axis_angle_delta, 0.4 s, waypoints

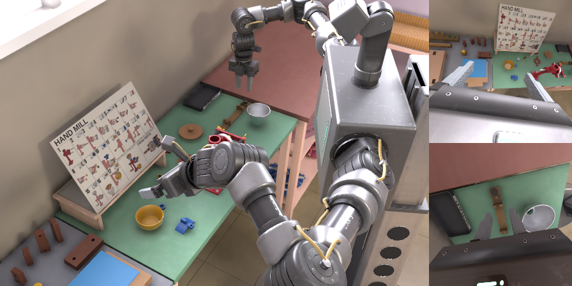R 365 -586 804, -5 -2 -100, -91 40 4, 37. L 511 272 1116, 60 -45 -66, -60 -80 0, 110. Base. Camera 318 1047 1908, 8 -75 -65, -99 -10 0

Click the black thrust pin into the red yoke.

right position: -0.6 -3.2 -2.9; rotation: -0.98 0.19 -0.09 9.1
left position: 0.0 0.0 0.0
base: 0.0 0.0 0.0
